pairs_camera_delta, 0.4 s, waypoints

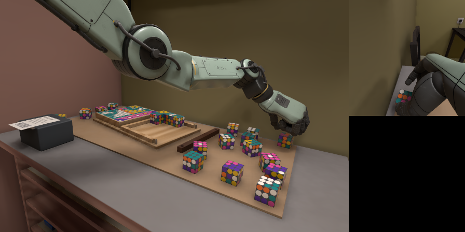R 386 42 708, 34 67 66, 76 22 -61, 30, tips 20 22 149, 20 90 150, 8 52 89, -13 48 80. Base. Camera 296, 4 -96 -28

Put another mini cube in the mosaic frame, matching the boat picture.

position x=+0 y=+0 z=+0 grip=+1 thumb thumb_x=+0 thumb_y=+0 thumb_z=+0 index index_x=-1 index_y=+0 index_z=+0 middle middle_x=+0 middle_y=+0 middle_z=+0 ring ring_x=+0 ring_y=+0 ring_z=-1 | base forward=+0 left=+0 turn_left=+0.0
